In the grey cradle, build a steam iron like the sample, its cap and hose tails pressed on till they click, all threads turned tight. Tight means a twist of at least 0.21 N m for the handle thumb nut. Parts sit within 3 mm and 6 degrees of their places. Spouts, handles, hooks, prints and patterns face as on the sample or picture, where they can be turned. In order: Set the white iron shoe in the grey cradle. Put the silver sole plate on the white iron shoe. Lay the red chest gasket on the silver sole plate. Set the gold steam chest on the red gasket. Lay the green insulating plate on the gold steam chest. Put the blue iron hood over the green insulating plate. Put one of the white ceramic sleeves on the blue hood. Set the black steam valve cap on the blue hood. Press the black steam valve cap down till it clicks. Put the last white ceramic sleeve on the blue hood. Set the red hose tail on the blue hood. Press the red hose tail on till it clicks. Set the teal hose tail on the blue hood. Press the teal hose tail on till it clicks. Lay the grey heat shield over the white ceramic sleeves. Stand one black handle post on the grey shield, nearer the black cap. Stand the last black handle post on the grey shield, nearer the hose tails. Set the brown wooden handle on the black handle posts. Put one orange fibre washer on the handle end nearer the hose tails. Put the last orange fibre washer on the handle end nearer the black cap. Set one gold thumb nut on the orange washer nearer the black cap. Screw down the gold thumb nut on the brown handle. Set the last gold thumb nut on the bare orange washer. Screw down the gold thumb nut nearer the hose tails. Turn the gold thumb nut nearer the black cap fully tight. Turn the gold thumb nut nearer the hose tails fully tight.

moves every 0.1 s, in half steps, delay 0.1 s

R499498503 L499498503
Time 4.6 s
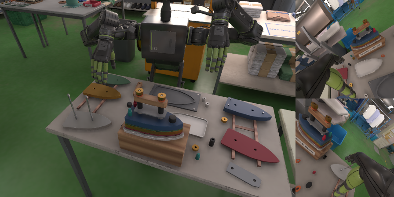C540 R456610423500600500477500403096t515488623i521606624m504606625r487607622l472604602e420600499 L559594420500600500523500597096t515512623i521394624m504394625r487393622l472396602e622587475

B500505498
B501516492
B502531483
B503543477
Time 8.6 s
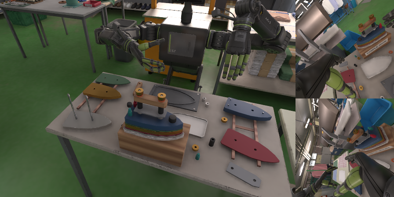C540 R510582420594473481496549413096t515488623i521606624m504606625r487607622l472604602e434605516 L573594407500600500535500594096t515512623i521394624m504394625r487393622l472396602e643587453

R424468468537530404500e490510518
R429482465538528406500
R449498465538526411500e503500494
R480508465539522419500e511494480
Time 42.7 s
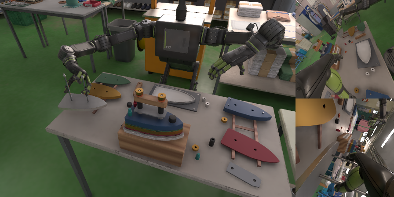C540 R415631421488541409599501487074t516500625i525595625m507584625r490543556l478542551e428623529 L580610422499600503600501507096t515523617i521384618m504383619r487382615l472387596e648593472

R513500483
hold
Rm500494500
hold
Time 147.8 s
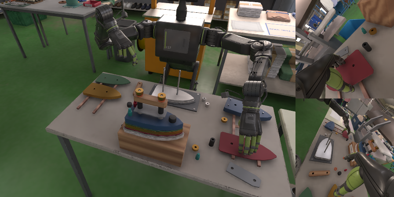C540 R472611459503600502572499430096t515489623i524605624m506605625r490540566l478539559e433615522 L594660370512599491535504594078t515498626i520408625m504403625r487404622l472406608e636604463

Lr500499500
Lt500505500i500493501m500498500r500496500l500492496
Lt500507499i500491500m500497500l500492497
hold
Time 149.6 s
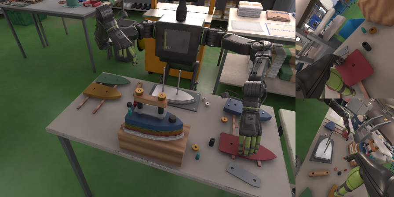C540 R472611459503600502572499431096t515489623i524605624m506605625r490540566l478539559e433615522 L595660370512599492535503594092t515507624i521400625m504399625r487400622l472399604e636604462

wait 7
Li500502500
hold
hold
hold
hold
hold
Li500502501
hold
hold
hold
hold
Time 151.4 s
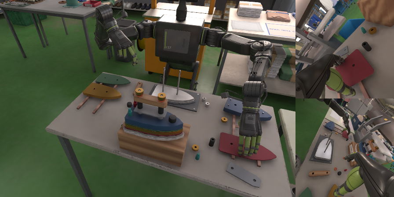C540 R472611459503600502572499431096t515489623i524605624m506605625r490540566l478539559e433615522 L594660370512599492535503594092t515507624i521400626m504399625r487400622l472399604e636604462

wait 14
Li500502500
hold
hold
hold
hold
hold
hold
hold
Li501503501
hold
hold
hold
Lt500509497i500491496m500489497r500488497l500492495
Lt500515494i500484493m500485495r500484494l501491494
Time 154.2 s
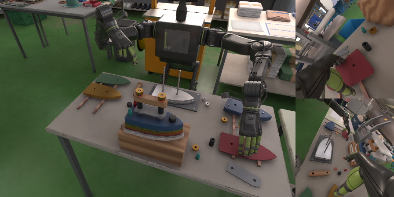C540 R472611459503600502572499431096t515489623i524605624m506605625r490540566l478539559e433615522 L595660370512599492535503594092t515507624i521400625m504399625r487399622l472399604e636604462

Li500482491r500487495l501491494
Li500491495l500494496
Li500499499
Li500502502
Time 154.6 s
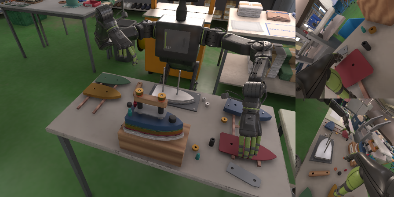C540 R472611459503600502572499431096t515489623i524605624m506605625r490540566l478539559e433615522 L595661370513599493535503594096t515521618i521383617m504385620r487384617l472388597e636604462

hold
hold
L496498498500502500500
L493504488500504500500
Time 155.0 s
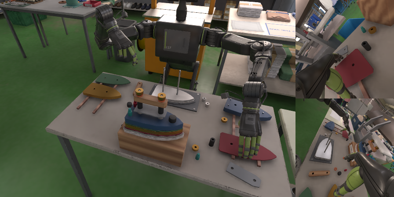C540 R472611459503600502572499431096t515489623i524605624m506605625r490540566l478539559e433615522 L595661370513599493535503594096t515521618i521385619m504384620r487384617l472388596e636604462

L492510486500504500500
L495514491
L499514498
L500506500
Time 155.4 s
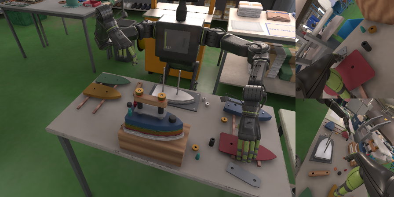C540 R472611459503600502572499430096t515489623i524605624m506605625r490540566l478539559e433615522 L593664367512599493537502593096t515521618i521385619m504384620r487384617l472388596e633606461

hold
L499498503
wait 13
Lt500496502i500506503m500504502r500504502l500503502
Lt500487506i500514506m500513505r500512505l500510507
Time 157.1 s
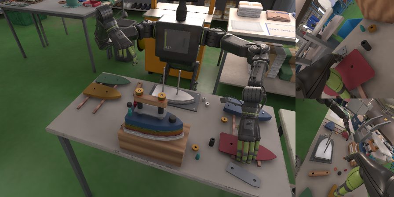C540 R472611459503600502572499431096t515489623i524605624m506605625r490540566l478539559e432615522 L593665367512599492537503593096t515521618i521385619m504384620r487384617l472388596e632606461

Lt500487506r500512505
Lt500495502i500501500m500499500r500505503l500505503
Lt500494501i500501500m500497499r500503501l500502501
Lt501492502i499503502m500498500
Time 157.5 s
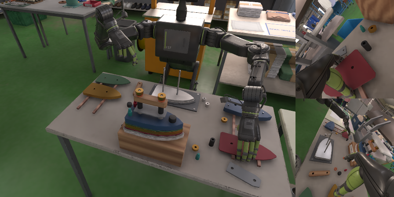C540 R472611459503600502572499431096t515489623i524605624m506605625r490540566l478539559e433615522 L593664367512599492537503593096t515514622i521394623m504395624r487395622l472397603e632606461

hold
L498500501499502498500
Lt501493502i500505502m500502500l499498499
L501500502500500500500t500488503i501510503m500506501r500505500l500502501
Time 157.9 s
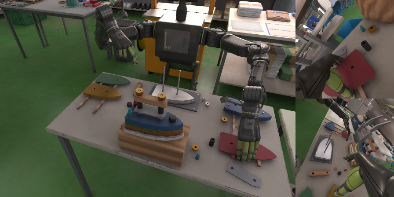C540 R472611459503600502572499431096t515489623i524605624m506605625r490540566l478539559e433615522 L593664367513599492537502593096t515513622i521393624m504392624r487397622l473400604e632606460

Lt500489503
L501502502i500510503r500502500
hold
hold
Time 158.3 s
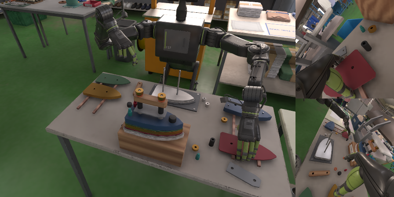C540 R472611459503600502572499431096t515489623i524605624m506605625r490540566l478539559e433615522 L593664367513599492537503593096t514513623i521394624m504397625r487399622l473403606e632606460

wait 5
Lt500488503i500507502
hold
hold
L501500502
L501498502
L499496503
hold
L499494503
L501490502
L501488502
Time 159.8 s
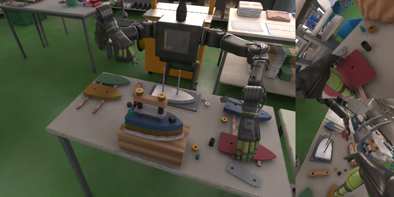C540 R472611459503600502572499431096t515489623i524605624m506605625r490540566l478539559e433615522 L593664367513599493537502593096t514512623i521394624m504397625r487398622l473403606e632606460

L499488503
L499488503
L499490503
L499492503
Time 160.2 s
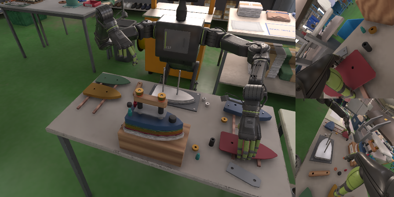C540 R472611459503600502572499431096t515489623i524605624m506605625r490540566l478539559e432615522 L593662367513599493537502593096t514512623i521394624m504397625r487398622l473403606e632606461

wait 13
Lt500489503i500506502r500503501
hold
hold
Lr500502500
hold
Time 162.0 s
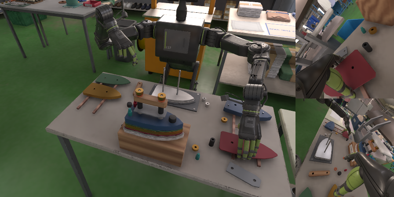C540 R472611459503600502572499431096t515489623i524605624m506605625r490540566l478539559e432615522 L593662367513599492537502593096t515512623i521394624m504397625r487398622l473403606e633605461

hold
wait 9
Lt499490503
hold
hold
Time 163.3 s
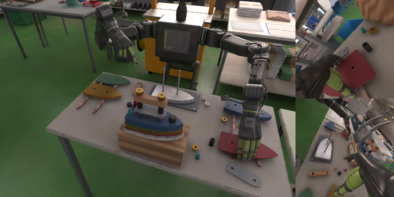C540 R472611459503600502572499431096t515489623i524605624m506605625r490540566l478539559e432615522 L593662367513599492537502593096t515513623i521394624m504397625r487398622l473403606e633605461

hold
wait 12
L499482503
L499464503e495480499
L498440504
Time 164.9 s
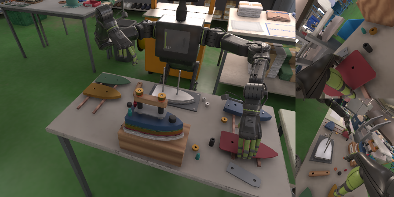C540 R472611459503600502572499431096t515489623i524605624m506605625r490540566l478539559e432615522 L593660367513599492537502593096t514513623i521394624m504397625r487398622l473403606e633605461

L495422507
L488408519
L477404532
L464410549
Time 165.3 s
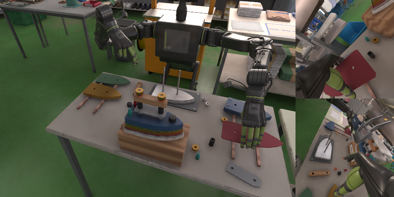C540 R472611459503600502572499431096t515489623i524605624m506605625r490540566l478539559e432615522 L592643370513599492537503593096t514513623i521394624m504397625r487398622l473403606e633598462

L453426562e510456517
L443444573e510460517
L440458579501498502500e509468516
L437466583e503472512
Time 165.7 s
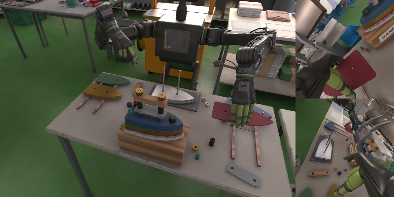C540 R472611459503600502572499431096t515489623i524605624m506605625r490540566l478539559e432615522 L581629383513599492537503593096t514513623i521394624m504397625r487398622l473403606e636589466

L436470584
L436470584
L436470584
L436470584
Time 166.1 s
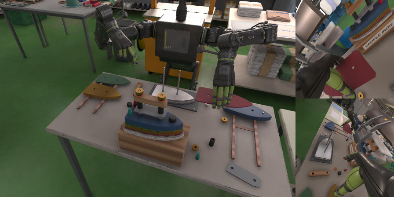C540 R472611459503600502572499431096t515489623i524605624m506605625r490540566l478539559e432615522 L567623401512599492536503593096t514513623i521394624m504397625r487398622l473403606e636584469

L437470583502498499500e473464504
L437468583e466458506
L436468584e464460505
L436470584501500502500e459464505
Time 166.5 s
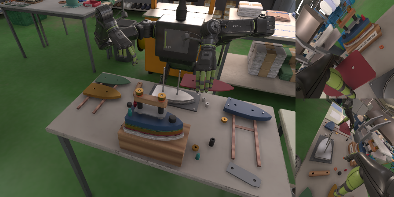C540 R472611459503600502572499431096t515489623i524605624m506605625r490540566l478539559e432615522 L553617419512599493536502593096t514513623i521394624m504397625r487398622l473403606e631576470

L437472583e456464507
L437470583e449462509
L437470583e445460509
L437476583501498502500t501490503m500502501e442462511
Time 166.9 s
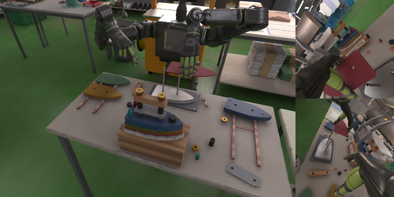C540 R472611459503600502572499431096t515489623i524605624m506605625r490540566l478539559e433615522 L539611437512599493535502593096t514513623i521394624m504397625r487398622l473403606e622568471

L440486579e441466514
L454512564
L470540543
L486544520
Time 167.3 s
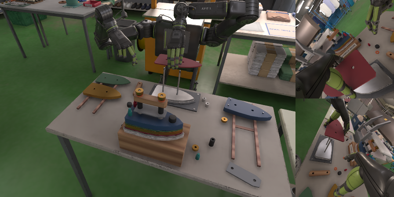C540 R472611459503600502572499431096t515489623i524605624m506605625r490540566l478539559e432615522 L527611452511599494535502594096t515513623i521394624m504397626r487398622l473403606e610561474

L497532506
L501516502
L504506502t499490503
hold
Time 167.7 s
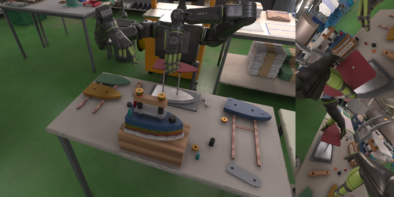C540 R472611459503600502572499431096t515489623i524605624m506605625r490540566l478539559e432615522 L526618454511599494535502594096t515513623i521394624m504397626r487398622l473403606e607563472

hold
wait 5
L504498500
hold
hold
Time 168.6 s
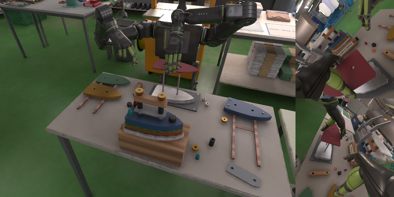C540 R472611459503600502572499431096t515489623i524605624m506605625r490540566l478539559e432615522 L526618454511599494535502594096t515513623i521394624m504397626r487398622l473403606e607563472

hold
hold
Lt498490503
hold
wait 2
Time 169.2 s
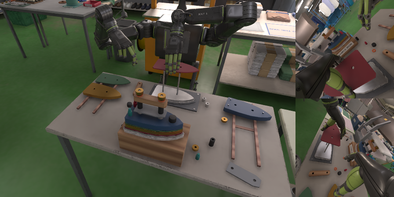C540 R472611459503600502572499431096t515489623i524605624m506605625r490540566l478539559e432615522 L526618454511599494535502594096t514513623i521394624m504397626r487398622l473403606e607563472

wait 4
Lt501490503m500501500r500503501
hold
hold
hold
Lr500501500
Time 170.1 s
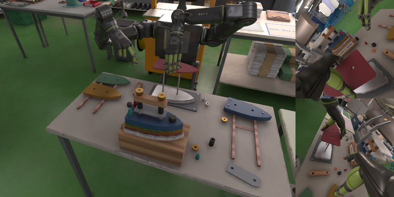C540 R472611459503600502572499431096t515489623i524605624m506605625r490540566l478539559e432615522 L526618454511599494535502594096t515513623i521394624m504397626r487398622l473403606e607563472

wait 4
L502506503
L502514503
L501516502
L501514502
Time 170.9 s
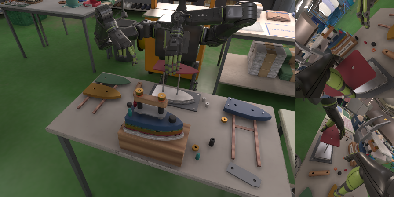C540 R472611459503600502572499431096t515489623i524605624m506605625r490540566l478539559e432615522 L526620454511599494535502594096t515513623i521394624m504397626r487398622l473403606e607564471

L501512502
L503508501
L503504501
L503502501
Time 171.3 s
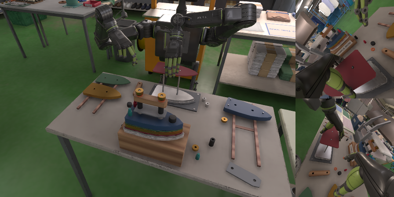C540 R472611459503600502572499431096t515489623i524605624m506605625r490540566l478539559e432615522 L526623454511599494535502594096t515513623i521394624m504397626r487398622l473403606e607565470

hold
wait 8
Lt499490503r500502501
hold
hold
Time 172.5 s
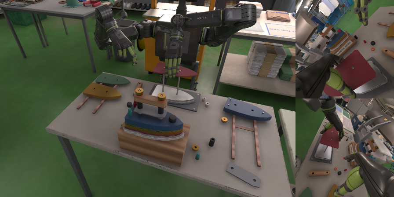C540 R472611459503600502572499431096t515489623i524605624m506605625r490540566l478539559e432615522 L526624454511599494535502594096t515513623i521394624m504397626r487398622l473403606e607565470

L501506502
L502522503499500498500r500501500
L502538503e488506495
L501546502498500497500
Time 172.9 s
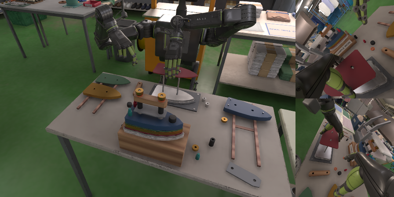C540 R472611459503600502572499431096t515489623i524605624m506605625r490540566l478539559e432615522 L526626454512599494535502594096t514513623i521394624m504397626r487398622l473403606e606566470

L501550502
L504552502
L503548501
L501540502
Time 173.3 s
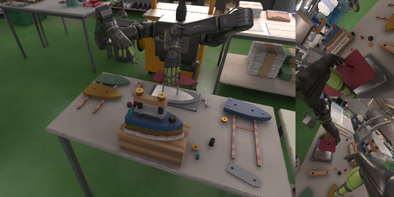C540 R472611459503600502572499431096t515489623i524605624m506605625r490540566l478539559e432615522 L527637454513599493535502594096t514513623i521394624m504396626r487398622l473403606e603569467

L501534502
L503532501e489512493
L503532501e489510493
L501534502e488514491
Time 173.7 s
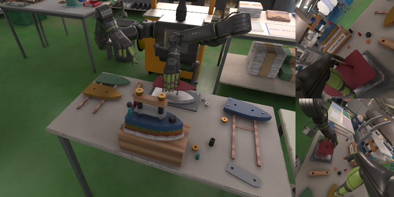C540 R472611459503600502572499431096t515489623i524605624m506605625r490540566l478539559e432615522 L526646454513599493535502594096t514513623i521394624m504396626r487398622l473403606e601572465

L501534502e488518491
L503534501e489518490
L501532502e489518490
L501530502e489516493
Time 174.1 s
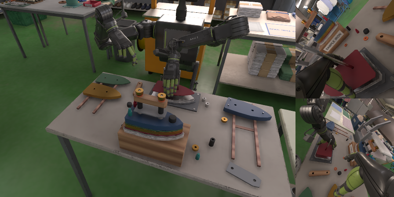C540 R472611459503600502572499431096t515489623i524605624m506605625r490540566l478539559e432615522 L526654454513599493535502594096t514513623i521394624m504396626r487398622l473403606e599576463

L504528502
L503520501
L502512503
L502506503
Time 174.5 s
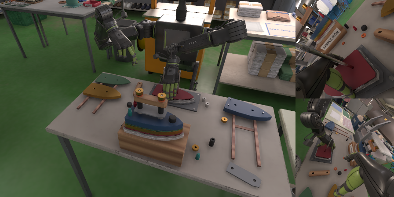C540 R472611459503600502572499430096t515489623i524605624m506605625r490540566l478539559e432615522 L526659454513599493535502594096t514513623i521394624m504395625r487398622l473403606e597579461

hold
Lt502490503m501504500
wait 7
Lt502492503i499506502m500503501
Lt501497501i500502501m500501500r500501500l500499500
Lt500501500i500499500m500499500r500499500
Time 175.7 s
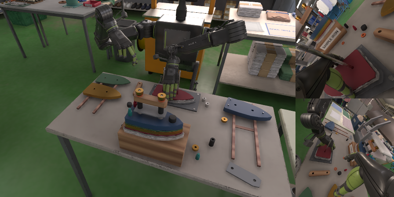C540 R472611459503600502572499431096t515489623i524605624m506605625r490540566l478539559e432615522 L526660454513599493535502594096t514513622i521393624m504395625r487398622l473403606e597579461

Lt500503499i500497498m500497499r500497500l500498499
Lt500505498i500495497m500496499r500495499l500496498
Lt500503498i500497498
Lm500498499l500498499
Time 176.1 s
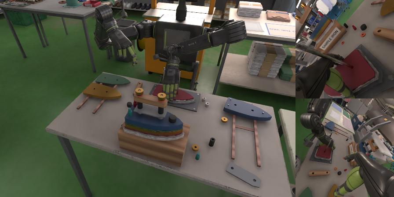C540 R472611459503600502572499431096t515489623i524605624m506605625r490540566l478539559e432615522 L526660454513599493535502594096t514518621i521389621m504391624r487394621l473400605e596579461

Lt501499500i500501501m500498499r500496498l500492495
Ll499492495
hold
Lt501499500i500501500
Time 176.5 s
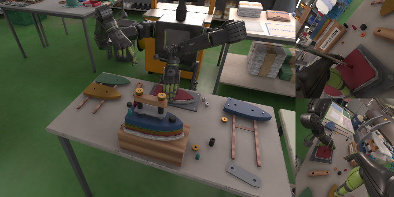C540 R472611459503600502572499431096t515489623i524605624m506605625r490540566l478539559e432615522 L526660454513599493535502594096t514517620i521389622m504389623r487390619l473393601e596579461

Lr500499500
hold
hold
hold
hold
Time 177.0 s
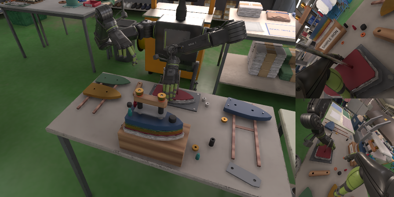C540 R472611459503600502572499431096t515489623i524605624m506605625r490540566l478539559e432615522 L526660454513599493535502594096t515517620i521390622m504389623r487388619l472392600e596579461

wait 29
Rt500497499i499504498m500502499r500500501
Rt500489495i499513493m500509495r499502514l501498506
Rt500481489i498520488m499515491r497523541l499506530
Rt500480486i498520485m498516489r496565545l494540545
Rt500485488m498516488r496587521l488578524
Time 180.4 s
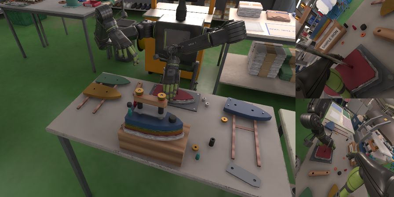C540 R472611459503600502572499431096t515474616i522620616m506617619r488549597l479539580e432615522 L526660454513599493535502594096t515517620i521390622m504389623r487388619l472392600e596579461

Rm499511491r500567497l492575497
Rt500497497l495546479
Ri500501499r502509494l502512489
R501498502t500504503i500494505m500494505r501495505l503496504 L503496501
